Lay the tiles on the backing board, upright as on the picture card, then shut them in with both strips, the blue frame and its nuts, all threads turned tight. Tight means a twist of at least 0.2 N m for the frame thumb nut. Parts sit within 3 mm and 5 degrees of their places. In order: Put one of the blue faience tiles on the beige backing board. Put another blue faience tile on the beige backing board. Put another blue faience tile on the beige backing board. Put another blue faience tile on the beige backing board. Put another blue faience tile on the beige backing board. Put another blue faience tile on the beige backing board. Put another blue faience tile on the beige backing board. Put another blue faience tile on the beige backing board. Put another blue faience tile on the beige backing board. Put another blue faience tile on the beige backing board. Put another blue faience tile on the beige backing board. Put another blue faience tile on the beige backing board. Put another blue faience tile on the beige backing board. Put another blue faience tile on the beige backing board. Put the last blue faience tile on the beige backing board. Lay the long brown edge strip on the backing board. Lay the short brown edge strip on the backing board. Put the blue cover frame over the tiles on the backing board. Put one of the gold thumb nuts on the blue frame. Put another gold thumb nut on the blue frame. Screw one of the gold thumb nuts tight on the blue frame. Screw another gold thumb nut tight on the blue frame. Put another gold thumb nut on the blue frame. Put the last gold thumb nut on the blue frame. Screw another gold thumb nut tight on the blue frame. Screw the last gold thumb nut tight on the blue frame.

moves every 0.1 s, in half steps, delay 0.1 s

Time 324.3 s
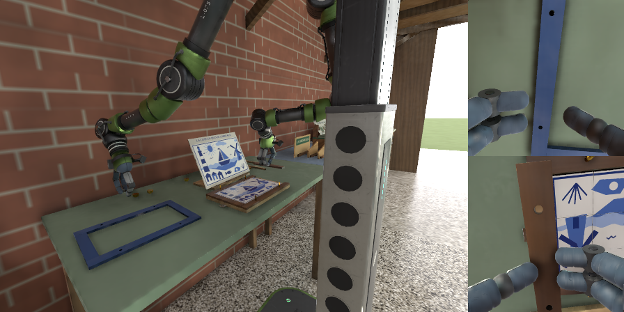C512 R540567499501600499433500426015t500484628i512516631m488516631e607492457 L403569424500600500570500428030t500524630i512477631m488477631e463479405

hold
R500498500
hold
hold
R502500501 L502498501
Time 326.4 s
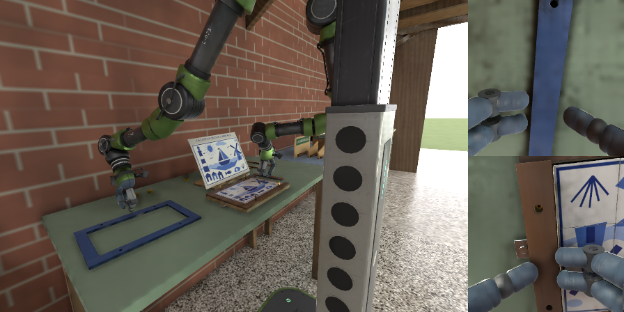C512 R540582500501600499433500426015t500484628i512516631m488516631e607506457 L403584425500600500570500428030t500524630i512477631m488477631e463493405

hold
hold
hold
R503502499 L504504501
R503502499499498502500 L505512504
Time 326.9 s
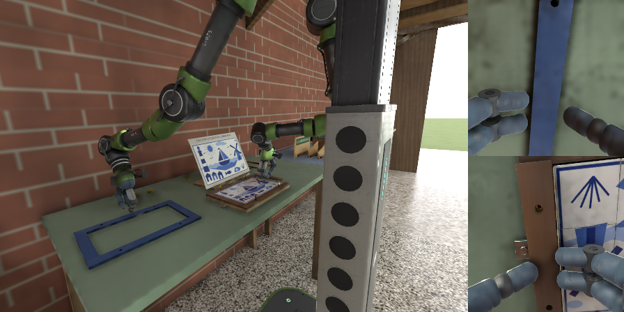C512 R540582500501600499433500426015t500484628i512516631m488516631e607508457 L403584425500600500570500428030t500524630i512477631m488477631e463494405

R503504497 L507526504
R503504499501500503500 L507534504
R503504499 L506532502
R503504499 L502522501t500496500i500504500m500504500
R503508499 Lt500495500i500505500m500505500
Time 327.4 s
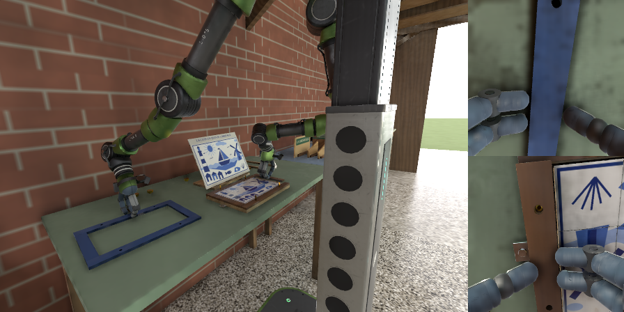C512 R540583499499600500433499426015t500484628i512516631m488516631e607507457 L404590426500600500570500428030t500524630i512477631m488477631e460491407

R503510499 L503502499t500497500i500505500m500505500
R502512501 Lt500499500i500501500m500501500
R500512500 Lt500491495i500506496m500507496
R500510500 Lt500483489i500512493m500513493
R501506498t500515490i500486493m500486493 Lt500478485i500517491m500517491
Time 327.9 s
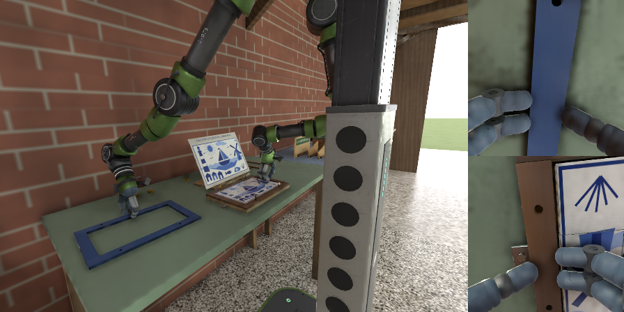C512 R540585499499600500433499426015t500484628i512516631m488516631e607507457 L403591426500600500570500428024t500521629i512480630m488480631e458490408

Rt500506497i500495498m500495498 Lt500480487
Rt500499500i500501500m500501500 Lt500484491m500516492
Rt500498500i500502500m500502500 Li500517492
Rt500497500i500503500m500503500
Rt500498500
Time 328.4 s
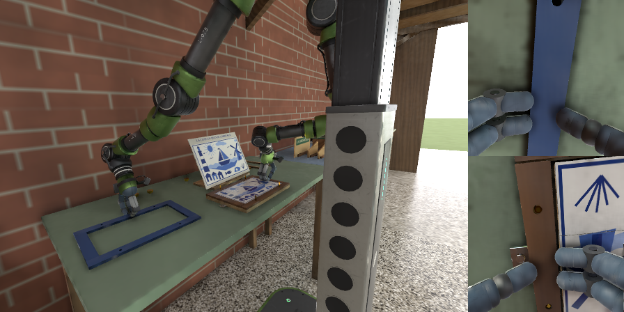C512 R540586499499600500433499426017t500483628i512517630m488517630e607508457 L403590426500600500570500428019t500517626i512481630m488481630e458490408

Ri500503501
Rm500502501
Rm500502501
Ri500502501m500502501
Ri500502502m500502501
Ri500502502m500502501 Lt500484492i500517491m500517491
hold
Ri500503502
hold
R502492501
R502480501
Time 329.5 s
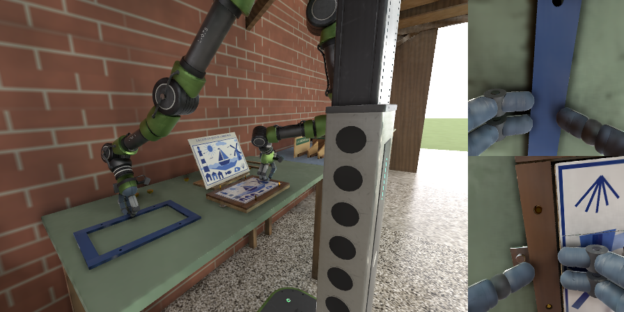C512 R540586499499600500433499426021t500482629i512519631m488520631e607507457 L403590426500600500570500428019t500518626i512481630m488481630e458490408

R500460500
R501446498t500499500i500499499m500499500
R501444498t500499501
R500454500i500498499
R500472500t500499501
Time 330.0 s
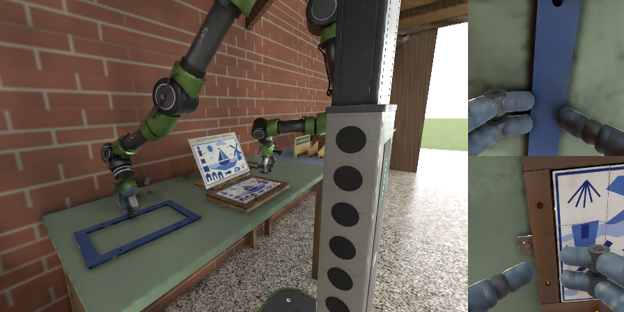C512 R540576499499600500433499426022t500481629i512520631m488520631e609507457 L403590426500600500570500428019t500518626i512481630m488482630e458490408

Ri500499499
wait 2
Lt500484492i500517490m500517489
Rt500493506i500506506m500506506
Rt500476516i500523516m500523515
Rt500457517i500543517m500542517
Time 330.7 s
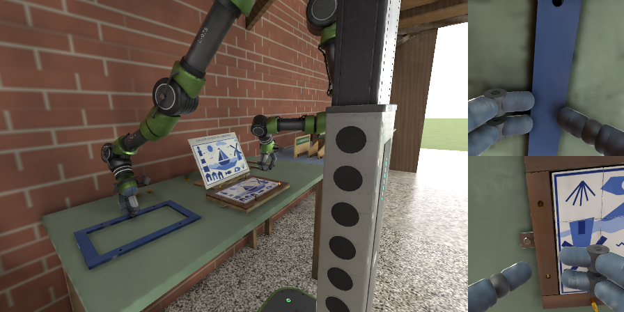C512 R540574499499600500433499426028t500477633i512522634m488522634e609507457 L403590426500600500570500428019t500518627i512482630m488482630e458490408

Rt500455511i500547510m500547510
hold
Rt500483498i500517498m500517498
Rt500493498m500506498
Lt500485493
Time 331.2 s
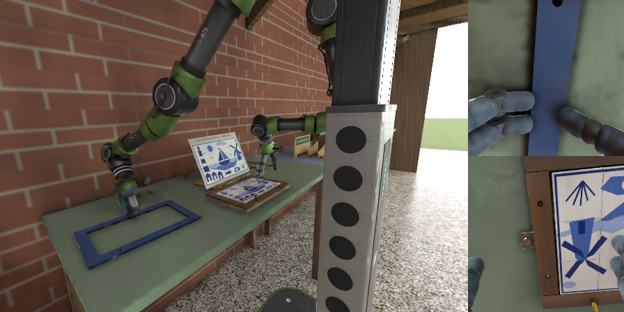C512 R540574499499600500433499426126t500427647i512572647m488572648e609507457 L403590426500600500570500428019t500518627i512482630m488482630e458490408

Rt500503499i500497499m500497499
Rt500511500i500489500m500489500 L505502497
R501496498i500489500m500488500 L505496497
R501488498t500511500i500489500m500489500 L505482497
R503482499t500510499i500490499m500489499 L501466498502502501500
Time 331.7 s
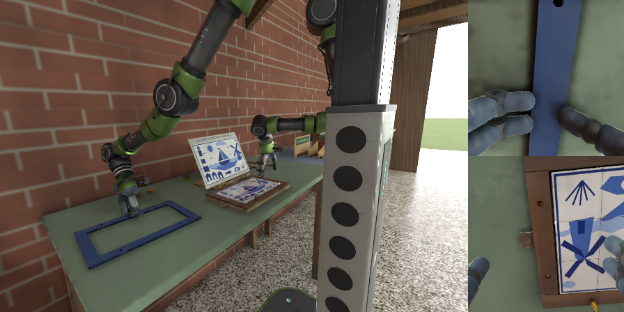C512 R540573499499600500433499426110t500436646i512563647m488562647e609507457 L404590426500600500570499428019t500518628i512482630m488482630e459490408

R504478501t500510499i500490499m500489499 L491448501502508501500t500482491i500517489
R503476505500498500500t500510500i500489500m500489500 L484440503502514501500
R497480514500492500500t500511500i500488500m500487500 L477438505501520503500
R493484527500488500500t500512500i500487500m500487500 L475446504501524503500t500479487i500514492m500514492
R487490544500480500500t500511500i500488500m500488500 L478458503501524503500
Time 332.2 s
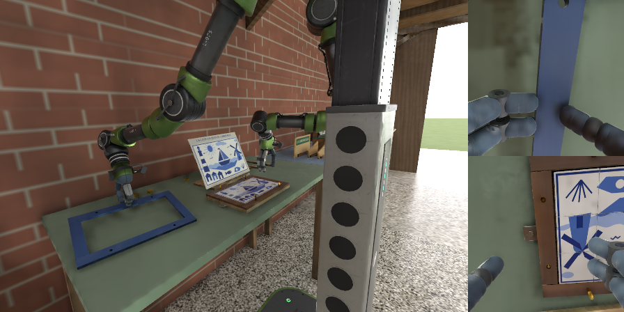C512 R539569501499600500435499424078t500451646i512547647m488546647e609507456 L400578426500600501563501422018t500521630i512485627m488485627e463494405

R483496562500472500500t500511500i500488500m500488500 L485470501499526502500i500512495m500512495
R480500578500464500500t500512500i500488500m500488500 L496480501500532500500t500477485
R478500590500458500500t500512500i500488500m500489500 L503488499498540499500
R475500597502454501500t500507500i500495500m500495500 L509492499498550499500
R474500601502454501500t500506500i500495500m500496500 L511494498497554501500t500477483i500511496m500511496
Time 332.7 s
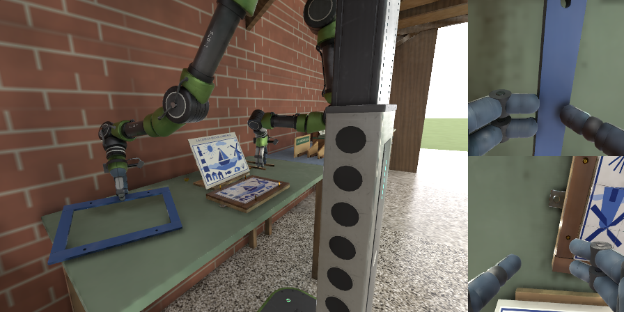C512 R535568517500600498457498410044t500468646i512529647m488529647e601508456 L398573427500600501540501408018t500521631i512486627m488486626e466495405

R475500604502454501500t500504499 L513494498497556501500
R473500603502452501500t500510497i500492498m500492498 L516496497497558501500
R473500603502452501500t500504499i500498500m500498500 L516498497498560499500
R473500603502452501500t500499500m500500501 L516498497498560499500
R474498601502454501500i500502501m500503501 L514498496499560502500
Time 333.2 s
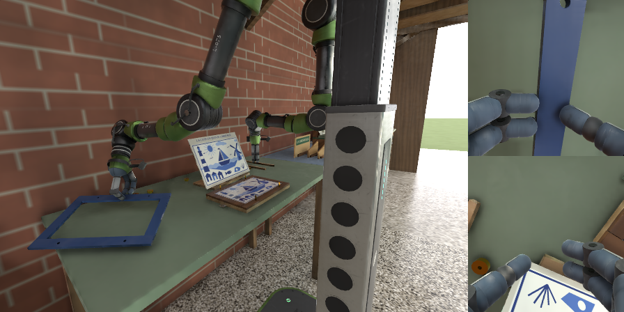C512 R528568541501600498493498400030t500477644i512524646m488524646e589510462 L400573426500600501495501400018t500521631i512486627m488486627e475501403

R473498599504454501500t500497501 L515498494499562502500t500476482i500511496m500511497
R475500591502458501500i500501500 L522498493499562502500
R479502581501462503500 L529498489499564502500
R485508563501472503500 L551498486499564502500
R489518545502480501500 L574498481499564502500
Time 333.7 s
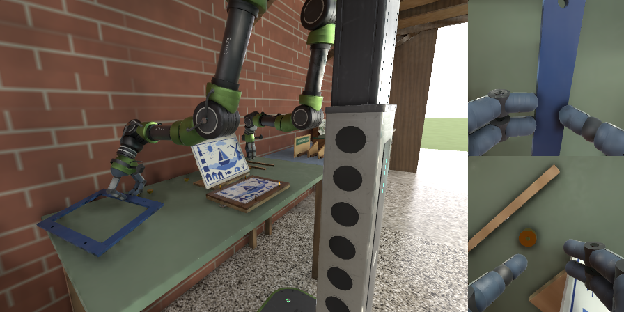C512 R522569563501600499527499404036t500473645i512526647m488526647e578509475 L405573425500600501447500415018t500520631i512485629m488485629e487506397

R495534526502488501500 L601498477499564502500
R498546512502492501500 L617498474499566502500
R501548504 L627498469499566502500
R502544501 L629498468499564502500
R501530498 L631500468500564500500
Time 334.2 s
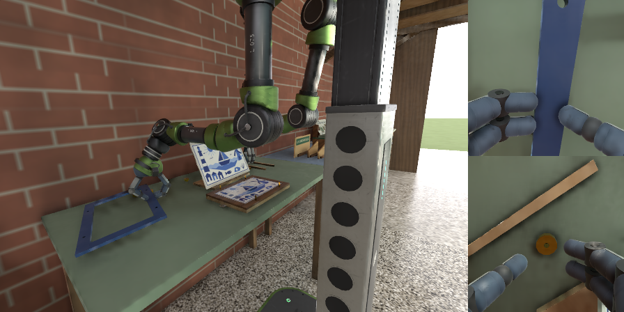C512 R521578568501600499534499406036t500473645i512526647m488526647e575508481 L429572419499600500411499454018t500520630i512485629m488485629e514510381

R501518498 L630500470500564500500
L627500474499562502500
L626498477499562502500
L623500487499562502500
L620500494499564502500
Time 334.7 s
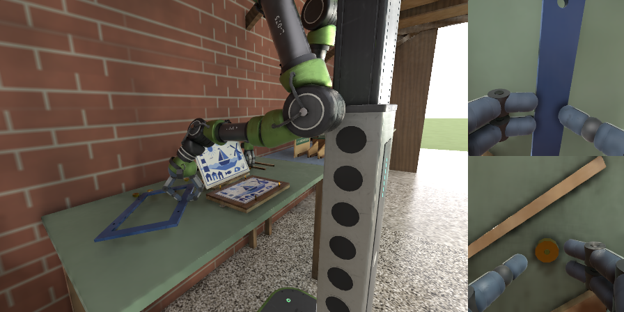C512 R521581568501600500534499406036t500473645i512526647m488526647e575508481 L459572413498600500400498503018t500520630i512484629m488484629e540503360

L614500505499566502500t500477481
L609500516499566502500
L602500528500560500500
L597500537501554498500
L591500548501540496500
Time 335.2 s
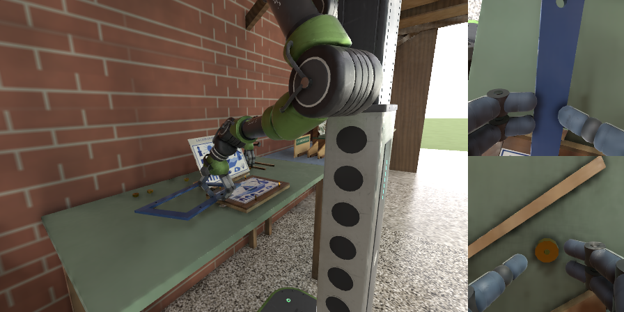C512 R521581568501600500534500406036t500473645i512526647m488526647e575508481 L484572416497600499414498551019t500519630i512484629m488484630e536492334

L588500557502528494500
L587500568501518496500
L587500574503512499500
L589500581503508499500
L591500581502506501500
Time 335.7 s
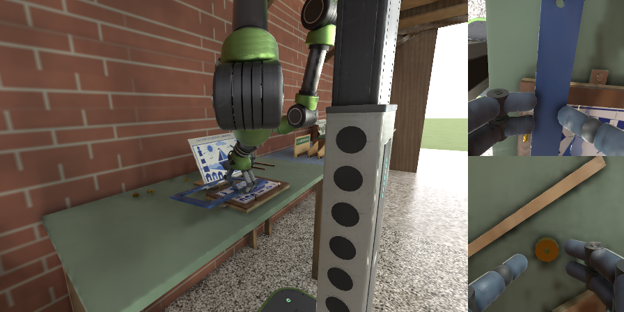C512 R521581568501600500534500406036t500473645i512526647m488526647e575508481 L504573431499600501426499567019t500519629i512483630m488484630e504496334

L591498580
L590498577
L588498572
L580498563
L564500549
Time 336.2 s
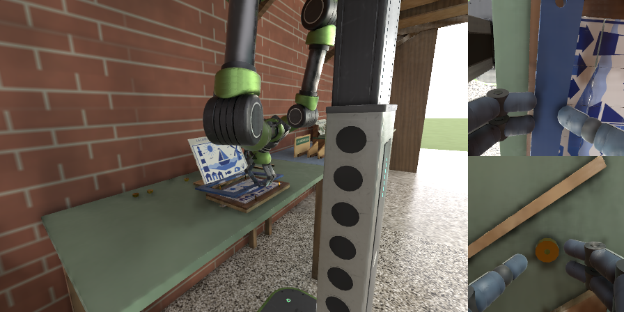C512 R521581568501600500534500406036t500473645i512526647m488526647e575508481 L524573449498600501427498569019t500519629i512483630m488483630e499506358

L545504536
L525512521500498500500
L512518508
L504516501502496501500
L503510499
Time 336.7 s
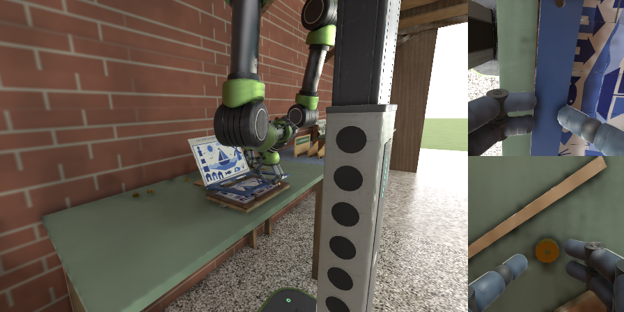C512 R521581568501600500534499406036t500473645i512526647m488526647e575508481 L532575455498600500427499568019t500519629i512483630m488483630e503509369

L503504499
hold
hold
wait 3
R501498496 L499500496
hold
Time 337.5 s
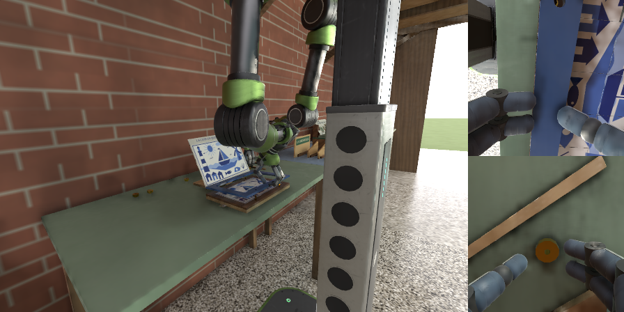C512 R521581568501600500534499406036t500473645i512526647m488526647e575508481 L532576455498600501426498567019t500519629i512483630m488483630e503509369

hold
hold
R501502498
R501508498 L501500498502500501500
R501518498 L501502496504500501500
R501526498 L500504494505500504500
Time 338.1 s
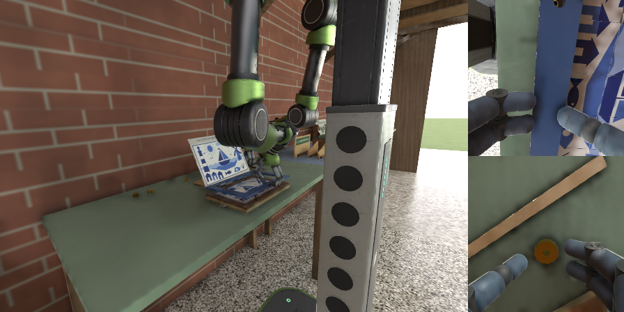C512 R521582568501600500534500406036t500473645i512526647m488526647e575508481 L532577455498600502426498567019t500519629i512483630m488483630e503509369

R501526498 L500506494505500504500
R501518498t500504500i500496500m500496500 L499506496505500504500
Rt500505500i500495500m500495500 L501504496505500504500
Rm500495500 L501502496
Rt500505500i500495500m500495500 L501502498
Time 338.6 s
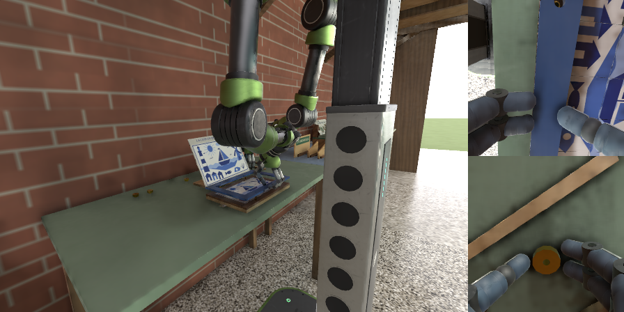C512 R521587567501600500534499406029t500476645i512522647m488523647e574508482 L532578454496600505426494567019t500519629i512483630m488483630e502509368

Rt500505500i500495500m500495500 L501502498
Rt500503499i500498499m500497499 L501506498
Rt500512496i500491497m500490497 L501508498
Rt500516493i500487495m500487495 L501508498
Rt500516494 L501504498
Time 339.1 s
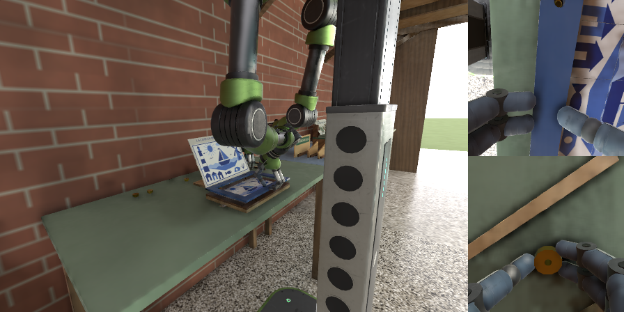C512 R521587567501600500534499406018t500482644i512517646m488518646e574508482 L532580454496600505426493567019t500519629i512483630m488483630e502509368

Rm500488496 L501502498
Rt500513495
Rt500512495
Rm500489496
hold
Rt500511496i500489497
L501500498
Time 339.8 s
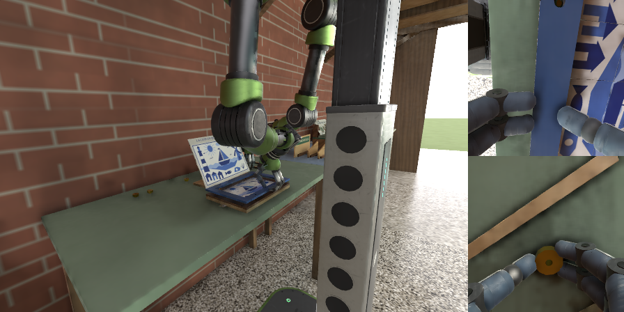C512 R521587567501600500534499406016t500484644i512517646m488517646e574508482 L532581454496600505426493567019t500519629i512483630m488483630e502509369

L501504498502500501500
L501508498503500503500
Rt500510497i500490497m500490497 L501510498
Rt500509497m500491497 L501508498
Ri500491497 L501508498t500483487i500511495m500511495
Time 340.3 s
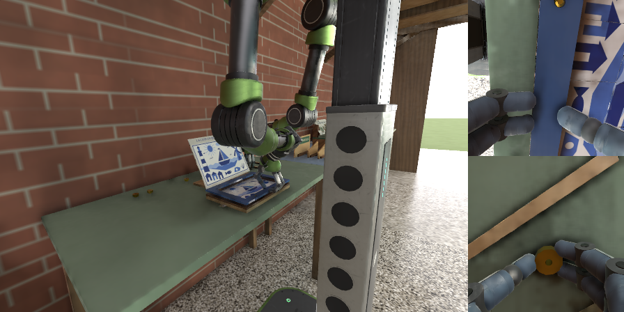C512 R521587567501600500534499406017t500483644i512517646m488517646e574508482 L532582454495600506426492567019t500519629i512483630m488483630e502509369

Rt500509497i500492497m500492498 Lt500494496i500504499m500504499
Rt500508497m500493498 L501502498502498501500t500501500i500499500m500499500
Ri500493497 Lt500502500i500498500m500498500
Rt500507498m500493498 Lt500504500i500496500m500496500
Ri500494498m500494498 Li500496500m500495500
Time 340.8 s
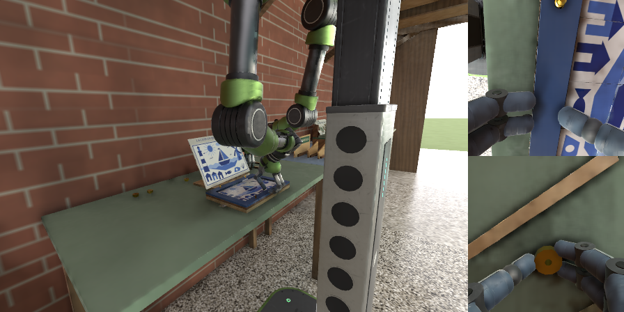C512 R521587567501600500534499406017t500483644i512517646m488517646e574508482 L532583454495600507426491566021t500520629i512482630m488482630e502509369

hold
Li500498500m500498500
hold
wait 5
L501496498
L501488498
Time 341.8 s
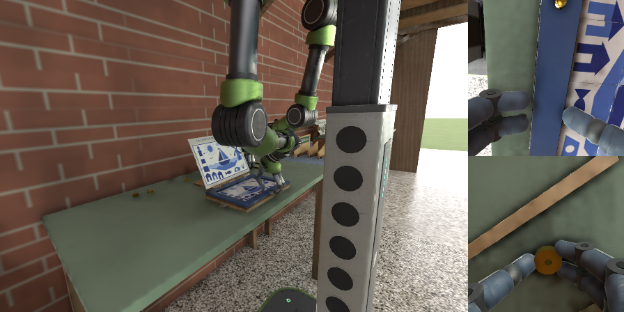C512 R521587567501600500534499406017t500482645i512517646m488517646e574508482 L532583454494600507426491566028t500523629i512478630m488478630e502509369

L501478498
L501460498
L501446498
L503444499
L503454499
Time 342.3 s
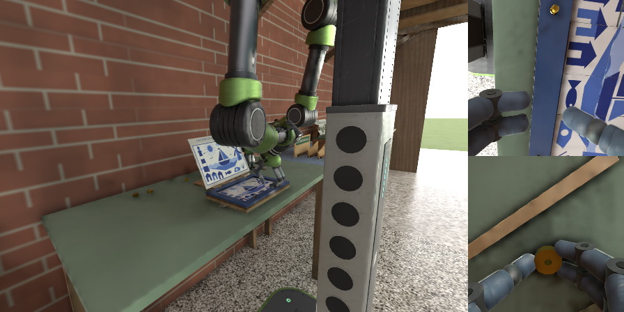C512 R521587567501600500534499406017t500482645i512517646m488517646e574508482 L532575454494600507426491566028t500523629i512478630m488478630e501508368

L501472498
hold
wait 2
Rt500506498 Lt500500501i500499501
Lt500507507i500494506m500494506
Lt500523516i500478515m500478515
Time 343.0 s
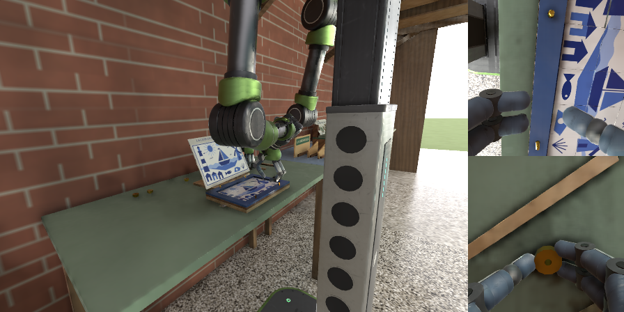C512 R521587567501600500534499406017t500482645i512517646m488517646e574508482 L532570454494600507426491566028t500523630i512478631m488478630e501508367

Lt500541517i500460517m500460517
Lt500541510i500455510m500455510
hold
Lt500516498i500484498m500484498
hold
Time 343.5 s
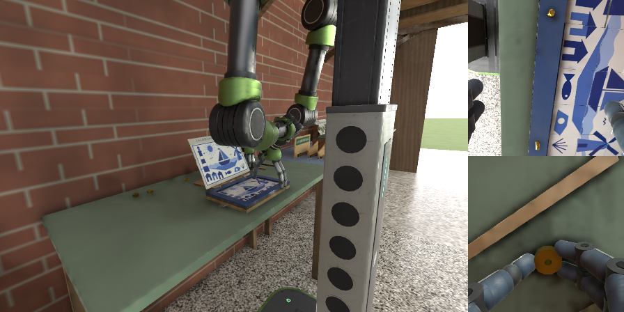C512 R521587567501600500534499406017t500482645i512517646m488517646e574508482 L532571454494600507426491566124t500570647i512429647m488429647e501508367

hold
L496500499500496500500t500496500i500504500m500504500
L487500500498490499500t500488500i500512500m500512500
L464502500497472497500m500512500
L439502500495454496500t500490499i500510499m500511499
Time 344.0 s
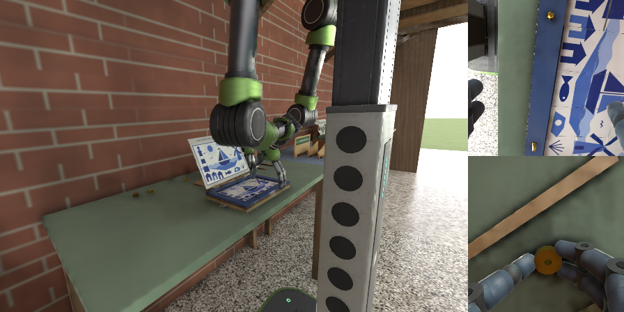C512 R521587567501600500534499406017t500482645i512517646m488517646e574508482 L529571454495600505421493561112t500565646i512436647m488437647e502508367

L411504501495432496500t500490499i500510499m500511499
L392504501495416496500t500489500i500511500m500512500
L379502501495406496500t500488500i500512500m500513500
L375502500497402497500t500487500i500513500m500513500
L374500499498402499500t500488500i500512500m500512500
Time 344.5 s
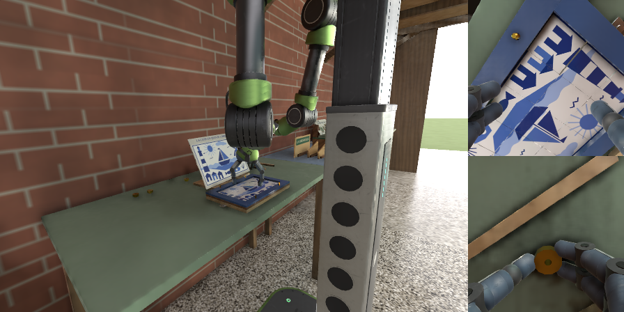C512 R521587567501600500534500406017t500482645i512517646m488517646e574508482 L508572455498600499400498509083t500551646i512450647m488452646e508509369

L372500499500402500500t500488500i500512500m500512500
L369500500504402499500t500488500i500512500m500512500
L368500504508402501500t500488500i500512500m500512500
L365498507513404500500t500488500i500512500m500510500
L363498513516404501500t500491498i500507499m500507499
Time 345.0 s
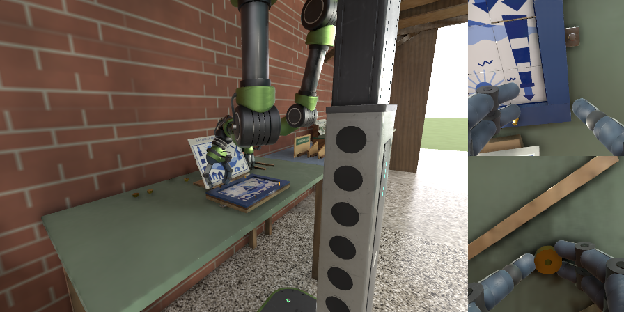C512 R521587567501600500534499406017t500482645i512517646m488517646e574508482 L478572456501600502423502436048t500533646i512467647m488469646e512510381

L361498516520406503500t500498500i500502500m500502500
L364500521523406501500t500493498i500505499m500505499
L371500524525408502500t500484495i500513497m500513497
L378500528525408500500t500497500i500503500m500502500
L392500531523406500500t500505502i500498501m500497501
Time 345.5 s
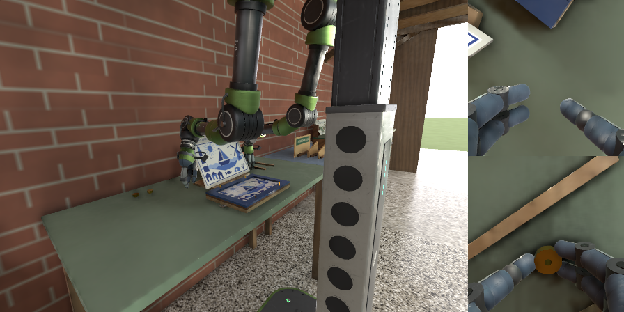C512 R521587567501600500534499406017t500482645i512517646m488517646e574508482 L447572461494598518487517402023t500519642i512479645m488480645e503509396

L402500532522404497500
L417500533519404494500
L426498530515404492500
L440496528512404489500
L449496525509404486500
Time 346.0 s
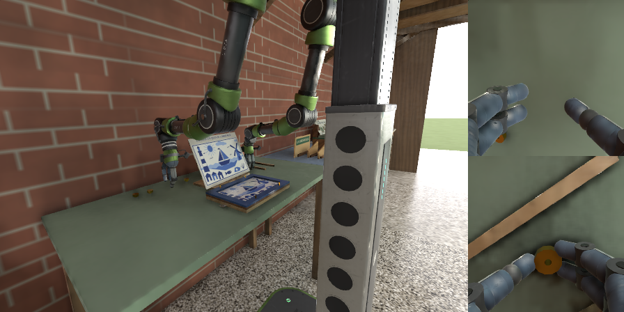C512 R521587567501600500534499406017t500482645i512517646m488517646e574508482 L426573470481595523558530424036t500527645i512474646m488474646e488504408

L457494521506404483500
L463492517504404482500
L470490515502406482500
L473490512502406482500
L475490511500406481500
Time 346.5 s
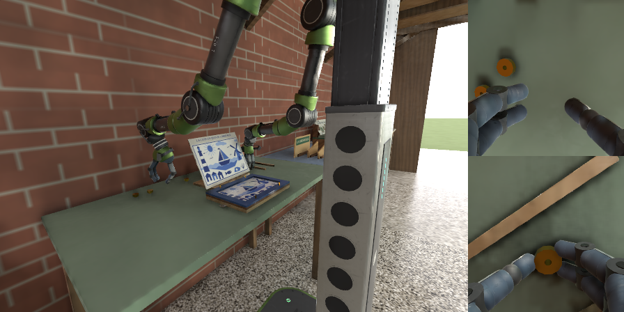C512 R521587567501600500534499406017t500482645i512517646m488517646e574508482 L417572474481598510597521488036t500527645i512474646m488474646e476497415

L477492507500404481500
L478492507498404482500
L479494506497404484500
L478494507496404486500
L478498507497404490500
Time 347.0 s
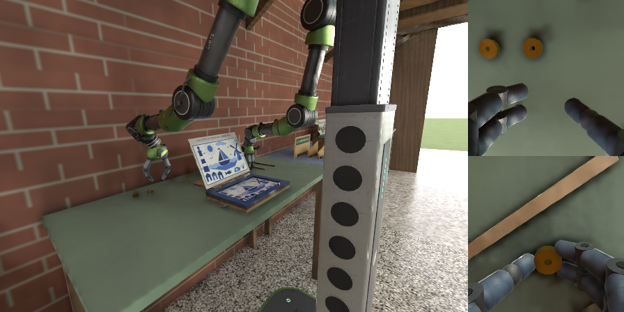C512 R521587567501600500534499406017t500482645i512517646m488517646e574508482 L411570477492600497580508560036t500527645i512474646m488474646e469494416

L476500509496404494500
L475502511496404499500
L472504514499402502500
L472504514503402503500
L470504515507406504500
